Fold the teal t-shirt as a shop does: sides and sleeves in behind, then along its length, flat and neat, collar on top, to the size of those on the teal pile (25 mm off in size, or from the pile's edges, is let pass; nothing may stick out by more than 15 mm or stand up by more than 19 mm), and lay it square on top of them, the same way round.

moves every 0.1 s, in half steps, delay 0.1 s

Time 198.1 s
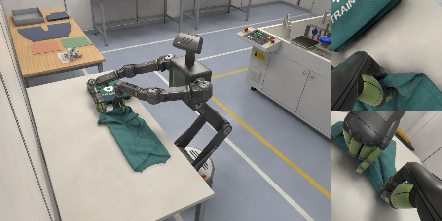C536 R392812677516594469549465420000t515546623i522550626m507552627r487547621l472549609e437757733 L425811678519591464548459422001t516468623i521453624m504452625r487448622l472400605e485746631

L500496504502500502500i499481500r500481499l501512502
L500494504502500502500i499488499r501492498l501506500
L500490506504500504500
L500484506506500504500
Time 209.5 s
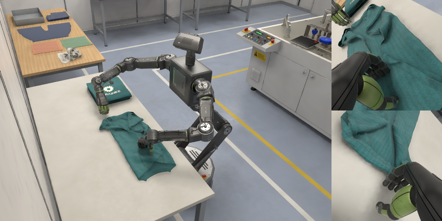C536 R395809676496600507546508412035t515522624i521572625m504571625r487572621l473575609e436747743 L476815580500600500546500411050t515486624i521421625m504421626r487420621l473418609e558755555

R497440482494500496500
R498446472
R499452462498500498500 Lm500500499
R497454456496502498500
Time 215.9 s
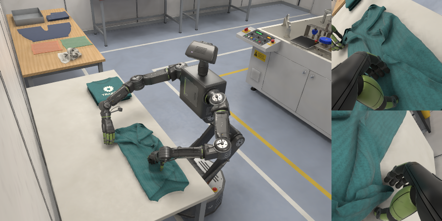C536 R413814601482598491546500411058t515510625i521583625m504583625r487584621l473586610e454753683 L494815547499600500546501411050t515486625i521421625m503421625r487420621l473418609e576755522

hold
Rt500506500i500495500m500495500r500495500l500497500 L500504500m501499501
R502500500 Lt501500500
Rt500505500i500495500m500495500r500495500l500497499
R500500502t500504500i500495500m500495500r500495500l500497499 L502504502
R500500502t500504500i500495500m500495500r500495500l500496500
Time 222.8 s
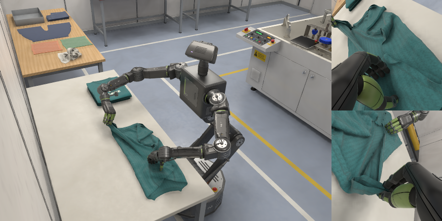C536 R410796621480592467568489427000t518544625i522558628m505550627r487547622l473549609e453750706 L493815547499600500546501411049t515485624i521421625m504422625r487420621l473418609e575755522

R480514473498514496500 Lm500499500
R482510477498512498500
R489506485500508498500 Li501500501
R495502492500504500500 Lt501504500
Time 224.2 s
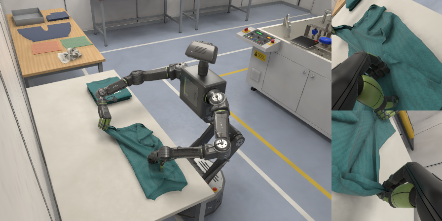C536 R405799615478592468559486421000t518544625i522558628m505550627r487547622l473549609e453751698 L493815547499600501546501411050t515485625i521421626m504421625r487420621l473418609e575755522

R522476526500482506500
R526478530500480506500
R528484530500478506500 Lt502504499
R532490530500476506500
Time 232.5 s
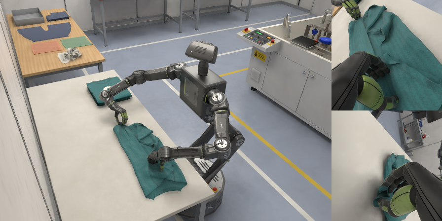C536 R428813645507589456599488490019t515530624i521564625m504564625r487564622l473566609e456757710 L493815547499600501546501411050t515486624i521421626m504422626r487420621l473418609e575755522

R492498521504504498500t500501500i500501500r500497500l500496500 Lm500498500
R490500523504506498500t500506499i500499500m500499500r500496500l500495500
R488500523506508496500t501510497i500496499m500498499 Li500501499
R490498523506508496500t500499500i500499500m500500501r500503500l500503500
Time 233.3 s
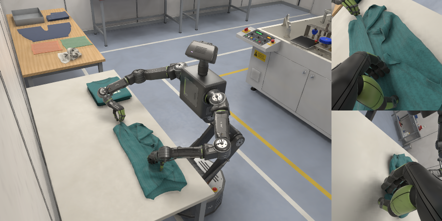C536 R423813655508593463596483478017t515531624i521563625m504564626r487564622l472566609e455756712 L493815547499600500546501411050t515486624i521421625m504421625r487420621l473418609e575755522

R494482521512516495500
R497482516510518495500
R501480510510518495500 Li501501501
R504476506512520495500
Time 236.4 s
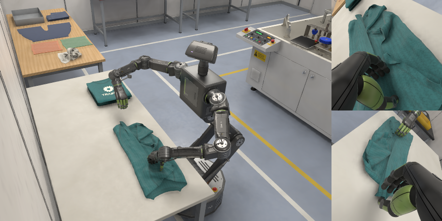C536 R432788660502600498547497412018t515531624i521563625m504564626r487564622l472566609e464742739 L493815547499600500546501411050t515486624i521421625m504420625r487420621l473418609e575755522

R525516464510502505500
R527516460510500505500 Lt501502501
R525518460513500507500 Li500501501
R525520462515500509500 Lm500499501
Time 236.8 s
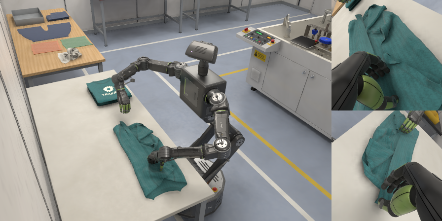C536 R437792653498600506546506412018t515531624i521563625m504564626r487564622l472566609e462743736 L493815547499600500546501411050t515485624i521421625m504420625r487420621l473418609e575755522

R525522462515500509500e481494465
R523526464515500507500
R522530466515502507500
R520534470513500509500 Lt500503500
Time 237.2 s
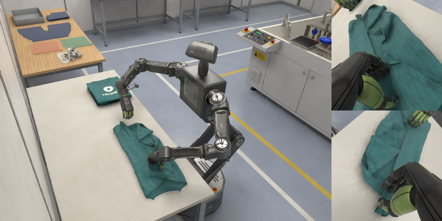C536 R442798645492598517545519413018t515531624i521563625m504564626r487564622l472566609e458742728 L493815547499600500546501411050t515485625i521421626m504421626r487420621l473418609e575755522

R518536475513500507500 Li500501499
R513542483510500505500
R505542492506500504500 Lt500503499
R502536500504500502500 L504504500
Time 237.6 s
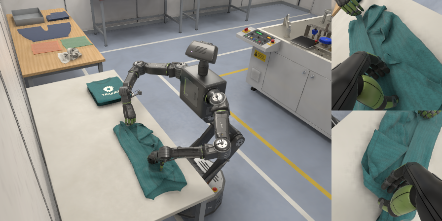C536 R445807641487596526544529415018t515531624i521563625m504564626r487564622l472566609e456744721 L493815547499600500546501411050t515485625i521421625m504421626r487420621l473418609e575755522

R502524502
R502512502
hold
L504506500t501503501
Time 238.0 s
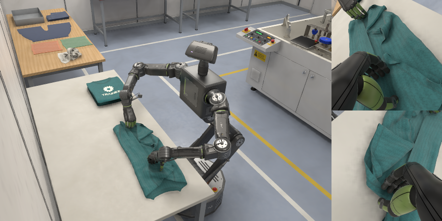C536 R445812641486595527544530415018t515531624i521563625m504564626r487564622l472566609e455747719 L493815547499600501546501411050t515486624i521421625m504421626r487420621l473418609e575755522

hold
Li500500501m500498500
hold
R500502500498500500500
R500504502 Lt501503500
R500504504
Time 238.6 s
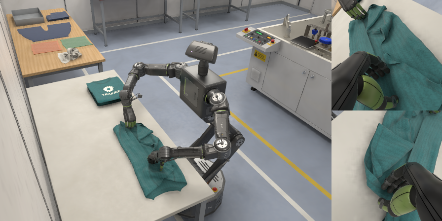C536 R445812641486596526544530415018t515531624i521563625m504564626r487564622l472566609e456747720 L493815547499600500546501411050t515486624i521421626m504420625r487420621l473418609e575755522

R499502508 Li500500499
R495500514
R491500519
R490500523 L502504500
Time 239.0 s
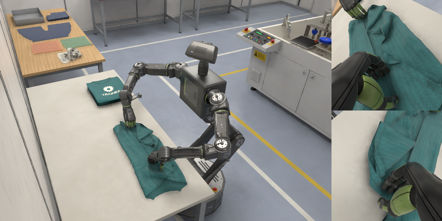C536 R444813643486596526544529415018t515531624i521563625m504564626r487564622l472566609e456747721 L493815547499600500546501411050t515486624i521421625m504420625r487420621l473418609e575755522

R490498525
R490498525
R488500527m501499499 L504506500t501502501
R486500527
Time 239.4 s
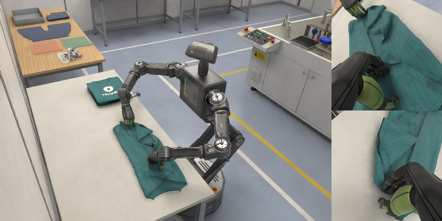C536 R441813648486596526544529415018t515531624i521563625m504564626r487564622l472566609e457747725 L493815547499600500546501411050t515486624i521421625m504420625r487420621l473418609e575755522

R488498527 L504504500i500500501
R488498527m500501500 Lm501499501
R488498525
R488498527
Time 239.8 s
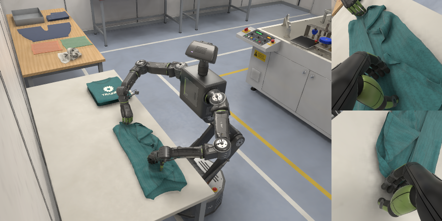C536 R438813654486596526544529415018t515531624i521563625m505563625r487564622l472566609e459746729 L493815547499600500546501411050t515485625i521421626m504421625r487420621l473418609e575755522

R490498527 Lm500499500
R490498527 Lt501503500
R488498527
R488498525
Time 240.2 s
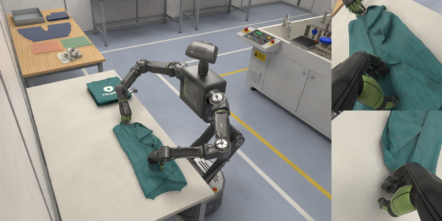C536 R435813660486596526544529415018t515531624i521563625m504564625r487564622l472566609e461746732 L493815547499600500546501411050t515486625i521421626m505421625r487420621l473418609e575755522

R490498523 Lt501502499m499498500
Li500500499
hold
R502498500
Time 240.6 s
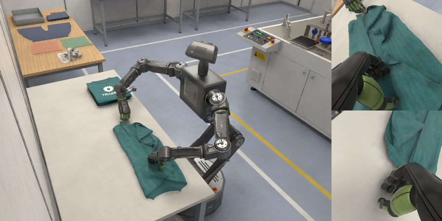C536 R433813664486596526544529415018t515531624i521563625m504564625r487564622l472566609e462746735 L493815547499600500546501411050t515486624i521421625m504421625r487420621l473418609e575755522

Lm500499501
R502496500t500492500i500508500m500507500r500507500l500508500 L504502500t501510501i500492501m500490501r500492500l500493500
R500486502496496496500t500486500i500513500m500513500r500511500l500513500 L504490498t501515500i500488500m500486500r500490500l500490500
R498472504492490495500i500512500r500511500 L504474498t501515500i500487500m500485500
R496460504489484493500r500507500l500506500 L502454502500498500500t501511499m500490499
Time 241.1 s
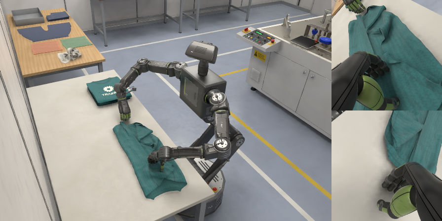C536 R433812664487596525545528415032t515524624i521570625m504570625r487571622l472573609e462746735 L494814547500600500546501411064t515493624i521414626m504413626r487414622l473411609e575755522

R496454500487482489500 L504442504502496500500t499500500i500500501m500501500
R497456492487478489500 L509444511506488504500t499495500i500503500m500505500
R499462482489476491500 L512452521511482507500t499494501
R500466470489476491500 L516456531513480509500
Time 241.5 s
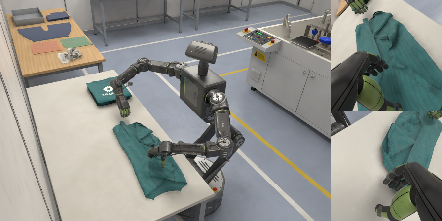C536 R432804663492599514558516421045t515517624i521577625m504577625r487577622l472579609e462744734 L494804548498600502550503414076t515499624i521409626m504408625r487410621l473409608e578751521

R499468462489476491500e479492459 L521456539513480509500i500501500m500501500
R501472458489476491500 L522462547513480509500
R501476456489474493500 L520470551513480509500
R501486456492474495500 L520484551513480511500
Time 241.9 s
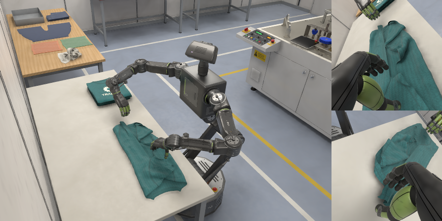C536 R432797655497600505573505432045t515517624i521577625m504577625r487577622l472579609e457743726 L498795557491599511562514423071t515496625i521411625m504410625r487410621l473409608e589748521

R501494456496472496500 L520494551513480513500
R501500454498470498500 L518500553513480515500
R501500454500472500500 L518502555513480515500
R503502454500472500500 L519502559513478515500
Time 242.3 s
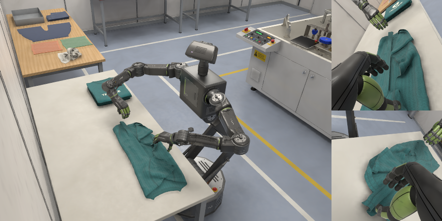C536 R432795644500600500586500449045t515517624i521577625m504577625r487577622l472579609e453744713 L501792568479596518571528436070t515496625i521411625m504410625r487410621l473409608e598746522

R503504456500472500500 L517500559511480515500
R501504464500478502500 L512500549509484513500
R500502474500484502500 L509500533507490510500
L506498520504496504500
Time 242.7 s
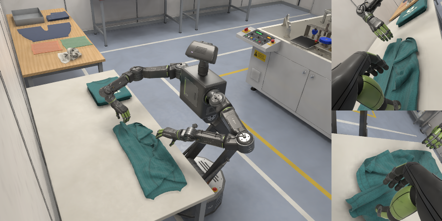C536 R432796635500600500594500467045t515517624i521577625m504577625r487577622l472579609e452744699 L504793580466591522576541449070t515496625i521411625m504410625r487410621l473409608e604745523

R502498498
hold
hold
hold
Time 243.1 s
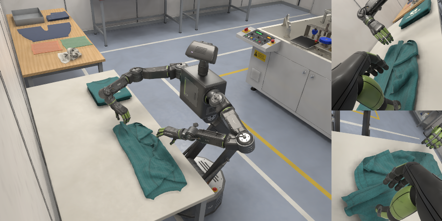C536 R432796633500600500596500470045t515517624i521577625m504577625r487577622l472579609e452744696 L504792583464590523576543451070t515496625i521411625m504410625r487410621l473409608e604745523

hold
R500498504
hold
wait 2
B500495500
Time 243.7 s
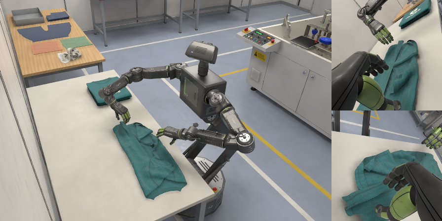C536 R432796633500600500595500470045t515517624i521577625m504577625r487577622l472579609e452744696 L504792582464590523576543451070t515496625i521411625m504410625r487410621l473409608e604745523

B500482500
B500467500
B500456500
R495502514 B500451499
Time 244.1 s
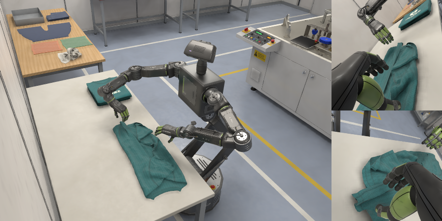C536 R428796641499600501596501470045t515517624i521577625m504577625r487577622l472579609e448744703 L500793590464590524576543452070t515496625i521411625m504410625r487410621l473409608e601745530

B500455499
B500466500
B500483500
hold
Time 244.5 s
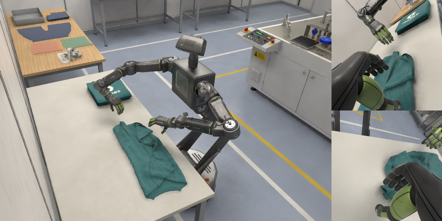C536 R419797659500600499595500470045t515517624i521577625m504577625r487577622l472579609e439744720 L491792608464591523576542451070t515496625i521411625m504410625r487410621l473409608e592745547

hold
hold
hold
L497496510
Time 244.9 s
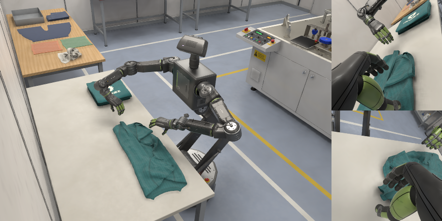C536 R420796657499600500595501470045t515517624i521577625m504577625r487577622l472579609e439744720 L492793606464590524576543451070t515496625i521411625m504410625r487410621l473409608e592745547

hold
hold
hold
hold
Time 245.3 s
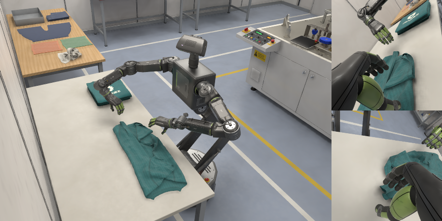C536 R419797658500600500595500470045t515517624i521577625m504577625r487577622l472579609e439744721 L491792607464590523576543451070t515496625i521411625m504410625r487410621l473409608e591745547

Rt500502500i500499500m500499500r500499500l500499500
R504500498500504500500t500505500i500495500m500496500r500495500l500495500 L497500510500498502500
R510502493500510500500t500505500 L493502519500496504500
R513506489500518500500t500504500i500495500m500496500r500495500l500495500 L490504527502492504500
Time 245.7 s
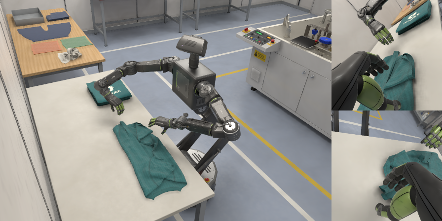C536 R420797657500600500595500468039t515520624i521574625m504574625r487574622l472576609e439745721 L491793608463590523576544452070t515496625i521411625m504410625r487410621l473409608e591746547

R515508485498522500500i500498500m499500500 L488508531502490506500
R517510483498522500500t500508499i500495499m500498500 L488508533503490508500
R517510485500522500500t500502500i500498500m500499500 L488506533503490508500
R515510487500524500500t501509498i500494499m500496499 L488508531503490508500
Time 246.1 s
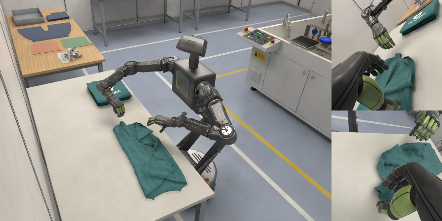C536 R423799653500600500588500453030t515526624i521569625m504572625r487571622l472573609e439746724 L488795615458588523577548458070t515496625i521411625m504410625r487410621l473409608e587753548

R513510487498524500500t500497500i500502500m500499500 L488508527503490508500
R513510489498524500500t500496501 L490510525502490506500
R511510491500522500500 L492510523502490506500
R508510493500522500500 L494510521503490508500
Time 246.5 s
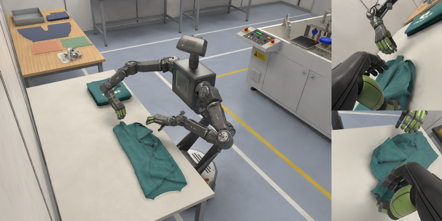C536 R426802650500600500578500438031t515524624i521570625m504570625r487571622l472573609e440748728 L485797620452585522577552464070t515496625i521411625m504410625r487410621l473409608e585765551

R506512496498522500500 L495510516505490508500
R506518498498518500500 L493516517
R506526498500512500500 L491524519500496502500
R504532498500508500500 L491532519
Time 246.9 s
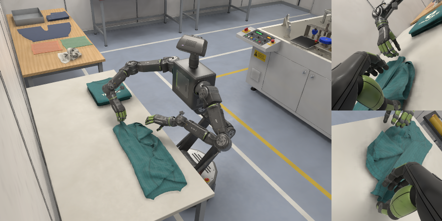C536 R427806649500600500569500427032t515523624i521570625m504570625r487571622l472573609e441749731 L483800624448583521577556470070t515496625i521411625m504410625r487410621l473409608e585775556

R504532498500506500500 L493534515
R502528500 L495528508
R502520502500502500500 L498518504
R502510502 L500508502
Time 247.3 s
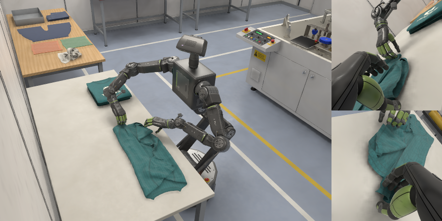C536 R428813649500600500566500425032t515523624i521570625m504570625r487571622l472573609e441753731 L482807627447583520577556470070t515496625i521411625m504410625r487410621l473409608e584782560

hold
hold
hold
R500500500t500506500i500496500m500496500r500495500l500495500 L496502498
R500502500 L492504497
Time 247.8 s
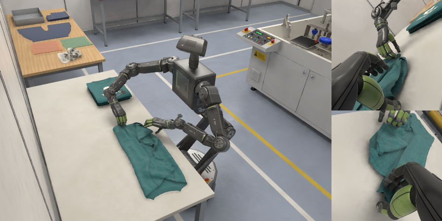C536 R428814649500600500565500424033t515523624i521570625m504570625r487571622l472573609e441753731 L482808627447583520577556470070t515496625i521411625m504410625r487410621l473409608e584783561

R502502500t500505500i500496500m500496500r500495500l501495500 L490504497
R502502500t500505500i500496500m500496500r500495500l501494500 L490504497
Ri500496500m500496500r500495500 L492502497
R502500500t500504500i500496500m500496500r500495500l500495500 L492502497
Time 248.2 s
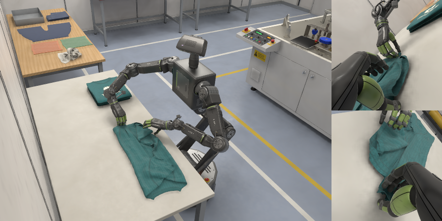C536 R428814649500600500565500424021t515529624i521566625m504566625r487565622l473566609e441754731 L479809626447583520577556470070t515496625i521411625m504410625r487410621l473409608e582783561

Rt500504500i500496500m500496500r500494500l500495500 L492502499
Rt500505500i500496500m500496500r500494500l500495500 L490500503
Rt500505500i500496500m500496500r500494500l500495500 L490500505
Rt500505500i500496500m500496500r500494500l500495500 L488500507t500501499
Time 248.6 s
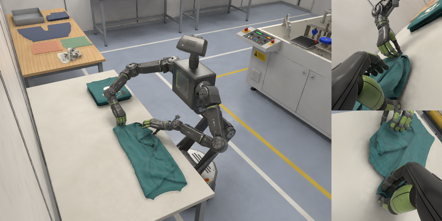C536 R428814648500600500565500424011t515535625i521561625m504561625r487557622l473559609e441754731 L477809625447583520577556470070t515495625i521411625m504410625r487410621l473409608e580784561

R502498500t499505500i500495500m500496500r500494500l500495500 L489500509
Rt499505500i500495500m500495500r500494500l500494500 L491500509
Rt500506500i500495500m500495500r500495500l500494500 L491498511
Rt500506500i500494500m500495500 L491496513
